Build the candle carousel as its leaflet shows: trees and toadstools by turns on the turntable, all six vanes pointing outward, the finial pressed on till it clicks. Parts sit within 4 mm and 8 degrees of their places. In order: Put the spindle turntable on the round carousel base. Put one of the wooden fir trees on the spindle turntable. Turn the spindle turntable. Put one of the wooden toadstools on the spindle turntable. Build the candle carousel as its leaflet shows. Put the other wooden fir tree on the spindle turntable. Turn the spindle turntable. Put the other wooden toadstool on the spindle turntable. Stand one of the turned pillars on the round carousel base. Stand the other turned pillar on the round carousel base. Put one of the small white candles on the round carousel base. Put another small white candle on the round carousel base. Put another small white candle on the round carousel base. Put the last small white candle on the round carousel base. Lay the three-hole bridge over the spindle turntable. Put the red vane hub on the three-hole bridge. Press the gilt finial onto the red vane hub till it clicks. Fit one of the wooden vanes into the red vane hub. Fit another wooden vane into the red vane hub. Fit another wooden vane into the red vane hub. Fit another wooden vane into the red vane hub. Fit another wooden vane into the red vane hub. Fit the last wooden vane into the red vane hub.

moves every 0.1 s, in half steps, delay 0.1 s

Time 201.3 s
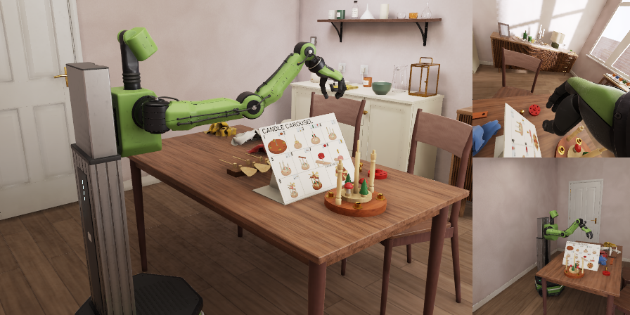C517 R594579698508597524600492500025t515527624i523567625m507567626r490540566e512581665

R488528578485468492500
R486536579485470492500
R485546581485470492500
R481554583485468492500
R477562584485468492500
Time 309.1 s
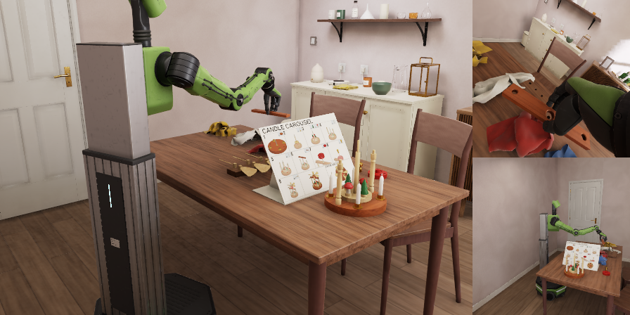C517 R530616809494600505555499583027t514526624i524569625m506568625r489543555e484585722

B439495582
B438495583
R500500500 B437495583
B437495585
B438495584
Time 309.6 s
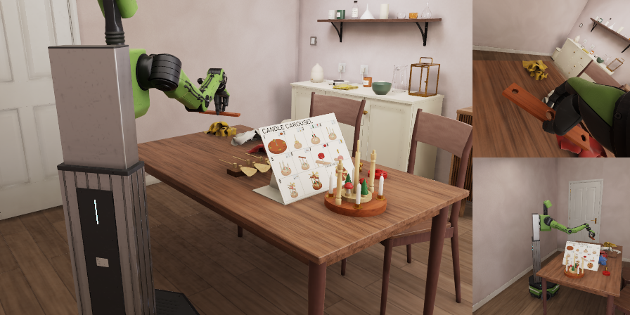C517 R466616809493600503527499596027t514526625i524568625m506568625r489543555e449585712

B439495582
B440495580
B442495577
B445496573
R502500500 B449496568
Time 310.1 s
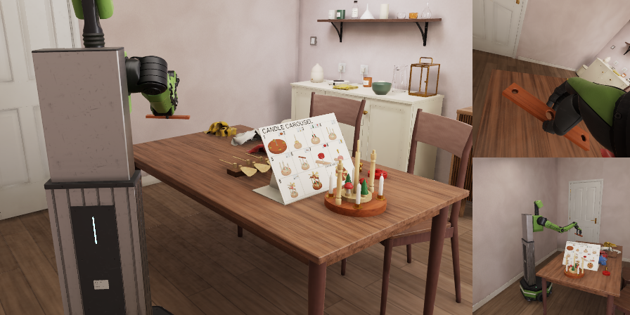C517 R411616793492600501500499600027t514526625i524568625m506568625r489543555e425585698

B452496564
Rt503514496 B456497559
R500500500 B460497552
B464498547
B469498541
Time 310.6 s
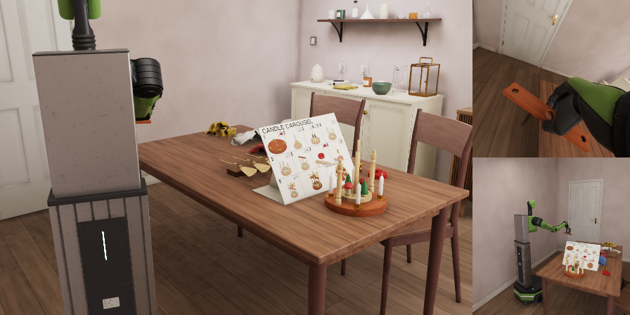C517 R370615768492600499476499597027t515526624i524569625m506567625r489543555e405585678

B475498533
R500500502 B480498526
B485499517
R502500502 B491499510
B496499505
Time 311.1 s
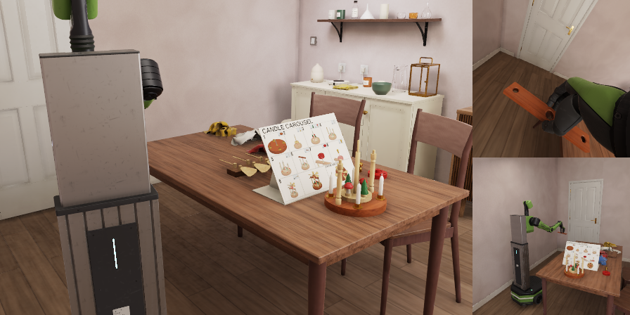C517 R352615751492600498464499593027t516526624i524569625m506567625r489543555e398585666

R500502502 B498499504
B496499506
B492499509
B488499511
Rt500514497m500494498 B484499511
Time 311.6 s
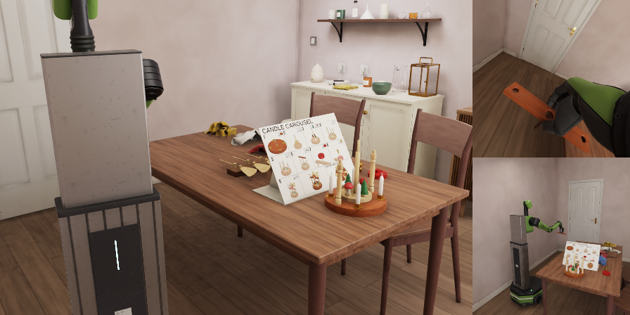C517 R350616749493600498463499593027t516526624i524569625m506567625r489543555e397585664

B480499512
B477499514
B474499515
B470499517
B467499519
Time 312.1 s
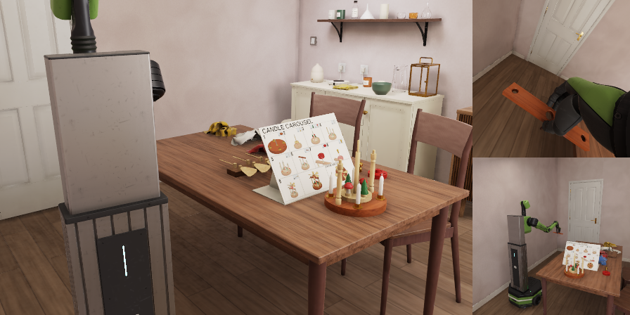C517 R341616735493600498456499590027t515526624i524569625m506568625r489543555e394585654

R500498498 B464499522
B461499524
B458499527
R500498498 B454499530
B451499533
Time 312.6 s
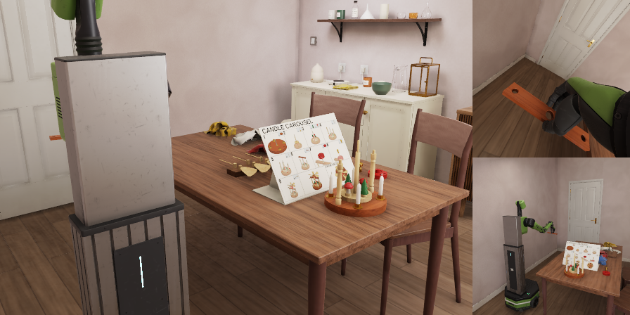C517 R332616710493600497447499585027t515526624i524569625m506568625r489543555e394585635

B449499536
R500498498 B447499539
B444499542
B441499544
Rt502514497 B439498547
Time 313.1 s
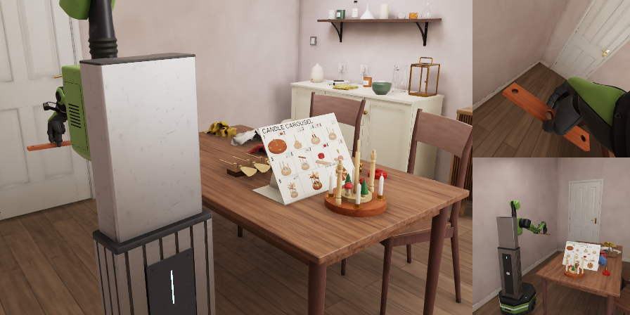C517 R325616674493600496435499576027t515526624i524569625m506568625r489543555e397585609

B436498551
B435498552
B433497554
B431497557
R500500498 B429497557
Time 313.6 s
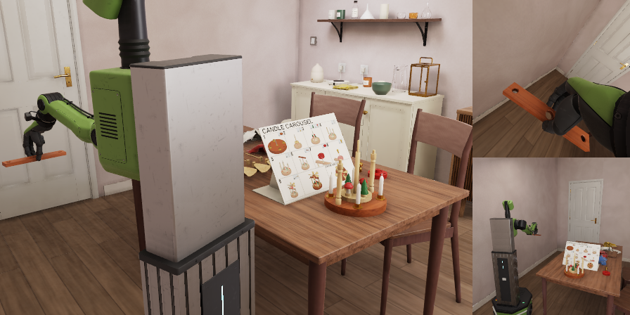C517 R323616628494600495422499562027t515526625i524569625m506567625r489543555e405585578

B428496558
B427496561
B426496559
B424496559
R502498500 B424496561
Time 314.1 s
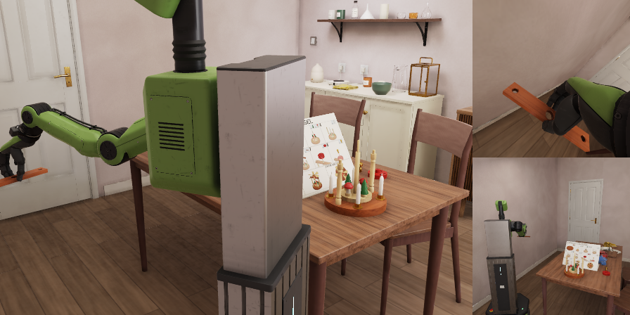C517 R331616571496600493409499542027t515526625i524569625m506567625r489543555e426585539

B423495562
B422495562
B422495561
B423495560
B422495561
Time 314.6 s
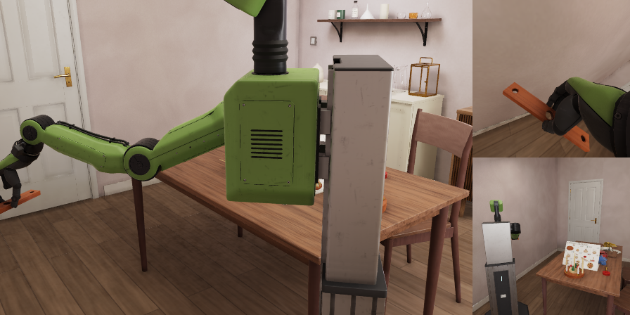C517 R350616523497600493402499522027t515526625i524569625m506567625r489543555e446585515

B422495560
B423495560
B424495560
B424495559
B425496558
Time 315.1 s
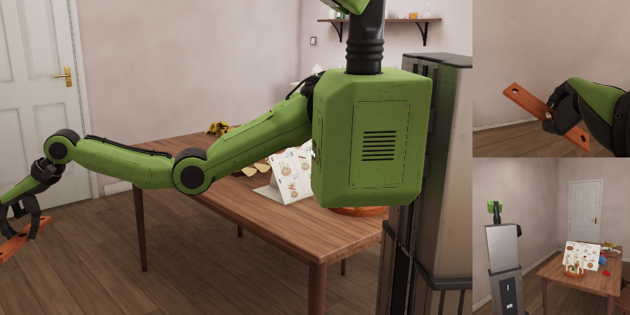C517 R382616477499600492400499498027t515526625i524569625m506567625r489543555e477585491

B426496556
B428496556
B429496556
B430496554
B432496551
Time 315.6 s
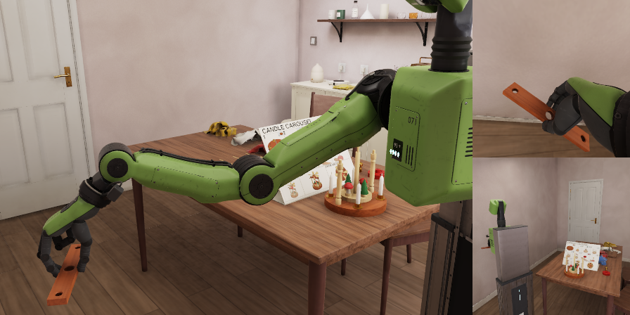C517 R421616441501600492403499476027t515526625i524569625m506567625r489543555e511585476

B434497549
B436497548
B438497547
B441497546
R500500500 B443497543
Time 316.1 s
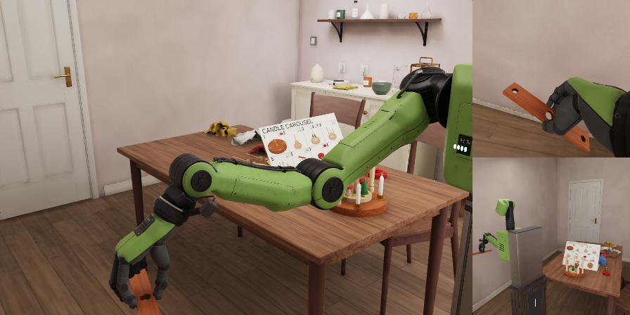C517 R462616417502600492409499458027t515526625i524569625m506567625r489543555e543585469

B446498541
B448498538
B451498536
B453498534
B456499532
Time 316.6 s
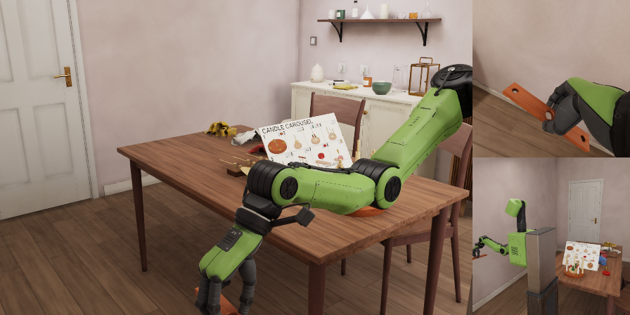C517 R502616403503600493418499443027t515526625i524569625m506567625r489543555e575585468

B460499529
R498500500 B463499527
B466499525
B469499522
B473500519
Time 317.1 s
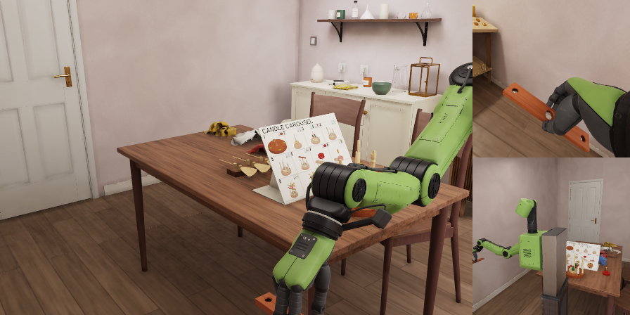C517 R529616398504600493425499434027t515526625i524569625m506567625r489543555e594585471

R500500500 B476500516
R498500502 B479500515
B483500514
B487500511
B491500508
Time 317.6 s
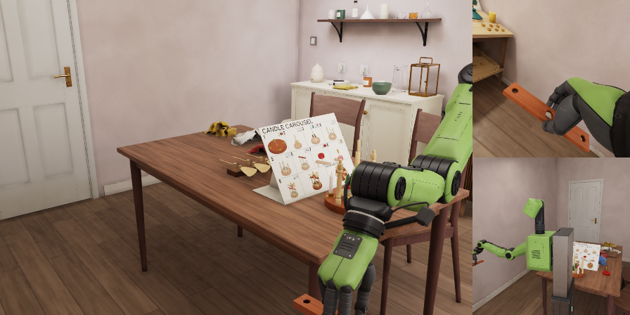C517 R543615398504600494429499430027t515526625i524569625m506567625r489543555e603585474

R498502498 B494500506
B497500504
B495500499
B487500490
B476500479
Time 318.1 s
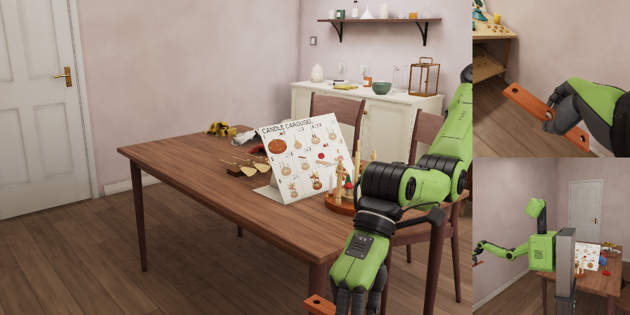C517 R546616398505600494430499429027t515526625i524569625m506567625r489543555e605585475

R505494507 B465501468
R503492508 B456502458
R501496506 B448503452
B442503447
B437504443
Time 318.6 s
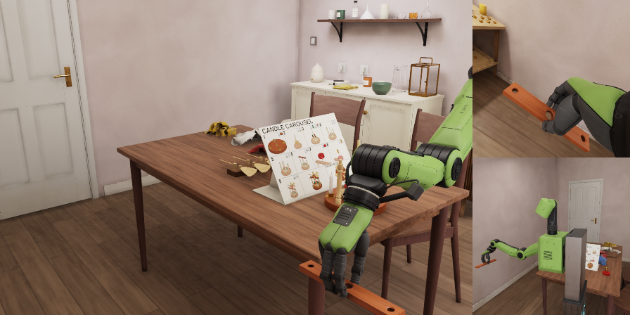C517 R547616435504600493421499439027t515526625i524569625m506567625r489543555e618585507

R504496501 B433504440
B431504439
B431504440
B433504441
B436504445
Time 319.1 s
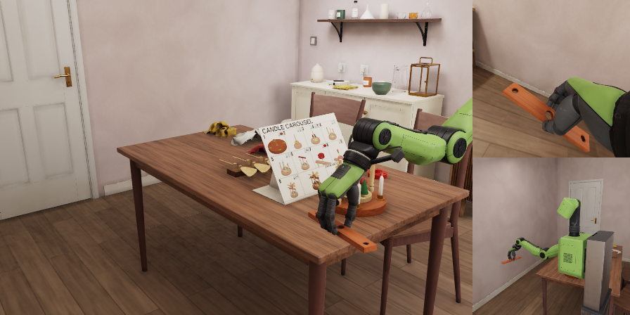C517 R558615489502600493410499456027t515526625i524569625m506567625r489543555e638585541

B440504449
B447503456
B455502463
R497502496 B464502471
B474502478
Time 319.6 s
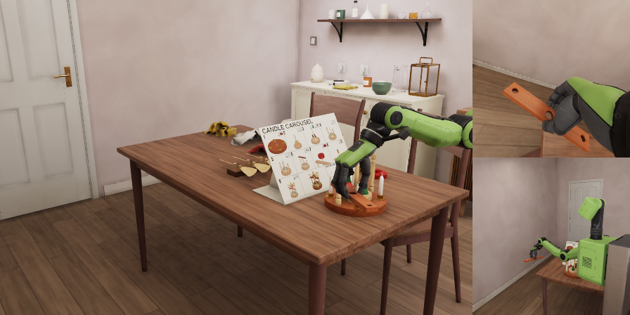C517 R577615535501600492404498473027t515526625i524569625m506567625r489543555e666585572

B485501488
R496502497
R495504495
hold
hold
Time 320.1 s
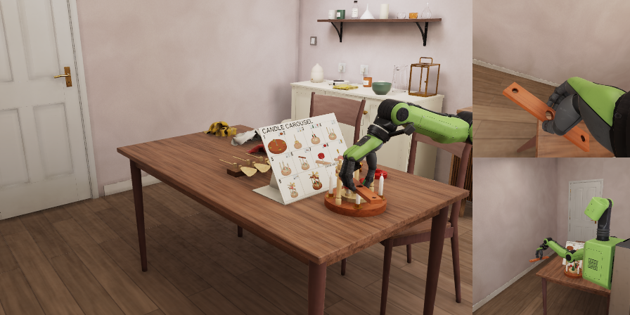C517 R583616544500600492403499477027t515526625i524569625m506567625r489543555e673585578

hold
hold
hold
R504498514500504500500 B500500500
R508494533500506500500
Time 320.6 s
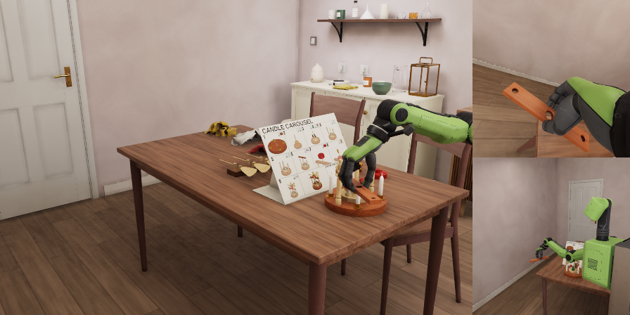C517 R583616545501600492403499478027t515526625i524569625m506567625r489543555e673586579

R511488551500510500500
R510482563500514500500
R510478575500520498500
R511472585500522498500
R514470593500524500500
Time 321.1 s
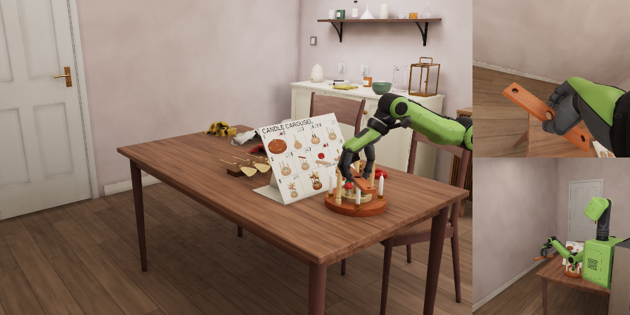C517 R585612558500600492401499489027t515526625i524569625m506567625r489543555e675591585

R517470597500526500500
R519472598500528498500
R521472596502530498500
R525474598502530498500
R527476597500532500500
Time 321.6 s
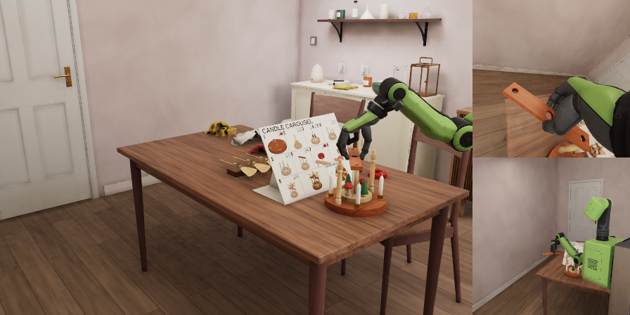C517 R589604584498600493401499514027t515526625i524569625m506567625r489543555e675595599

R529478595500534500500
R531482593500534498500
R532486589502534498500
R532492587502532498500
R531496583502532500500
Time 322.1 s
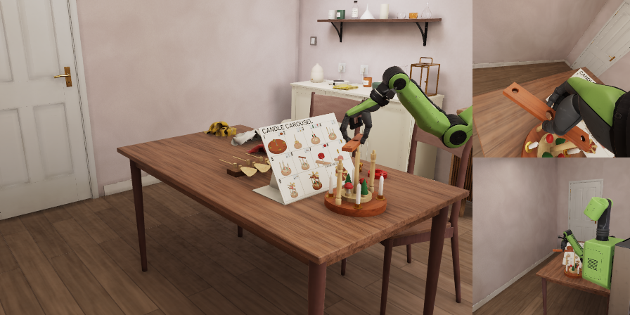C517 R596599608496600494410500543027t515526625i524569625m506567625r489543555e677596615

R530500577500534500500
R530504571500532500500
R527508563502528498500
R521512554502524498500
R518512542500520500500
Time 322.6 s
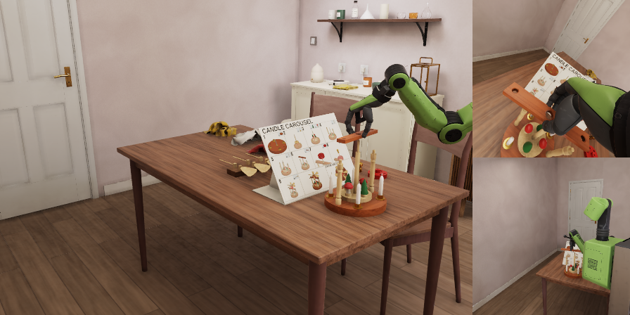C517 R604600628495600495426499567027t515526625i524569625m506567625r489543555e681597628

R514512530500516500500
R509508523500512500500
R506506513t502515496i498494499m500493497
hold
hold
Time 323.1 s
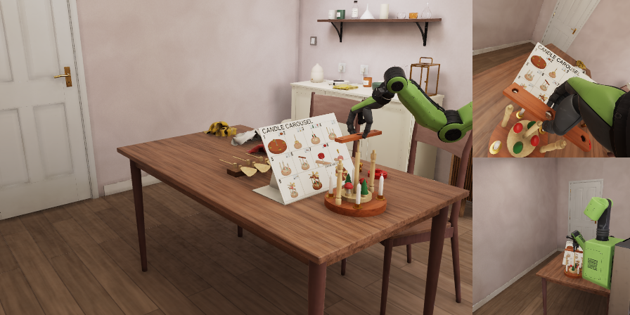C517 R607602636495600496436500577027t515526625i523569625m506567625r489543555e684597633

hold
hold
R500508500500502500500
R500518502498506502500
R502528500
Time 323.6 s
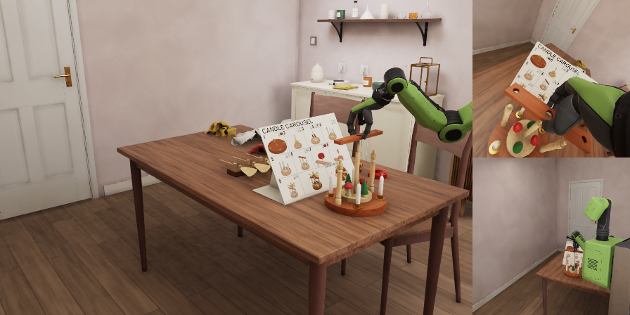C517 R607604636495600496436500577027t516526624i522569625m506567625r489543555e684597633

R502532500
R500534500
R500534500t500514496i500493498
R500528498
R500520498
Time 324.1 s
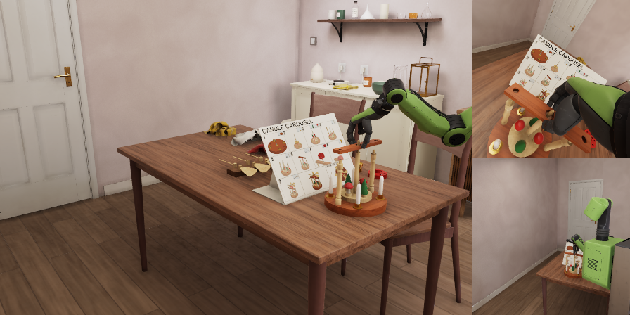C517 R607612636494600496438500578027t516526624i523569625m506567625r489543555e688601634

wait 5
R500500500500500500500
hold
hold
R500498498
hold
R500500498
R500504498
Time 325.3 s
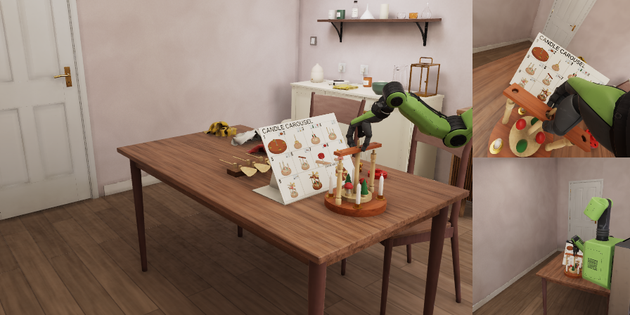C517 R607614636494600495438500578027t515526624i523569625m506567625r489543555e689602634

R500506498500498498500
R498508498502494498500
R498508498503492496500
R500510498
R500510498
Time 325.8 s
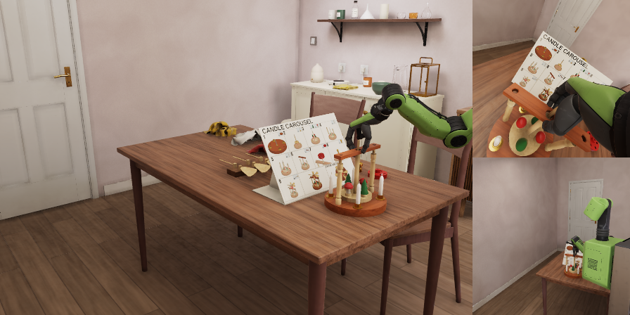C517 R606616635496600496435500576027t515526624i523569625m506567625r489543555e689602633

R500510500
R500508500
R500508500
R500510498
R502510498
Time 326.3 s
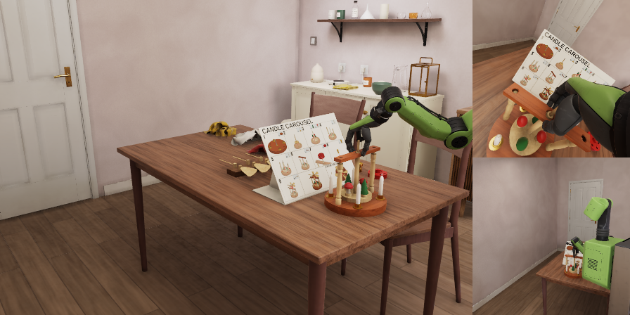C517 R606619635496600496434500575027t515526624i523569625m506567625r489543555e690603633

R502510500
R500510500500500502500
R500510500
R500506498
R500502498
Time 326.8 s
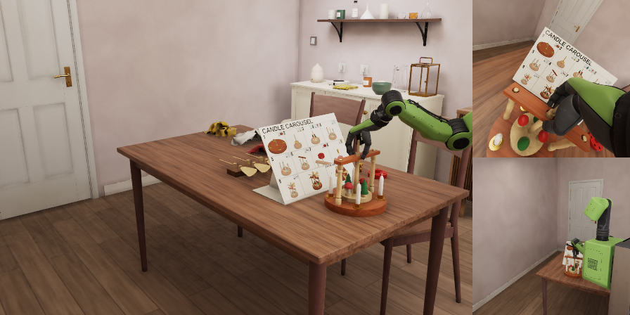C517 R606621635495600496434500575027t515526624i523569625m506567625r489543555e691604633

hold
R500502500
Rt500512497i500495499m500495498
Rt500505499i500498499m500498499
Rt500499500i500501500m500501500
Rt500498500i500502500m500502500
Rt500497500i500503500m500503500
Rt500496500i500504500m500504500
Rt500492500i500507500m500508500r500499504
Ri500505500r500499505
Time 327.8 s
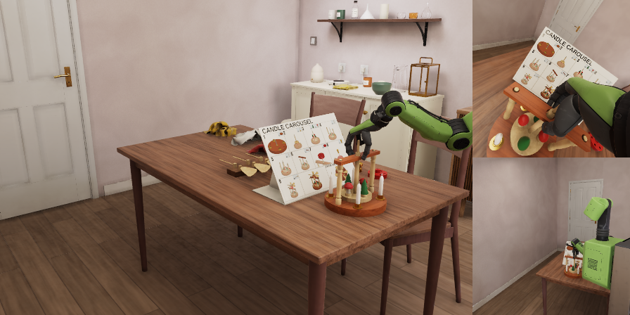C517 R606622635496600496434500575037t515521624i523574625m507572625r489543555e691605633

Rr501499505
Rr501499505
Rr500499505
Rr500499504
hold
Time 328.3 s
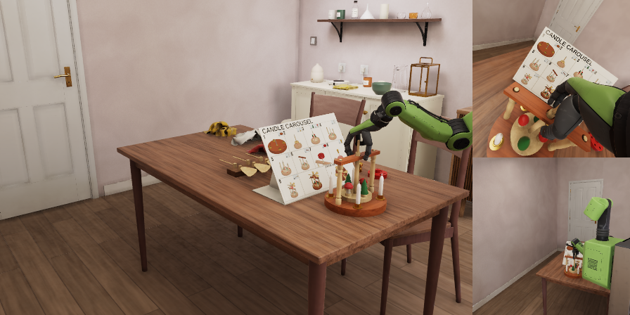C517 R606622635496600496434500575047t515516624i523578625m507578625r490541563e691605633

hold
R500490500t500501500r500500501
R500476500t500506500i500498500m500498500r500500499
R500460500500502500500t500503500m500497500r500500501
R500446500t500504500m500498500r500499500
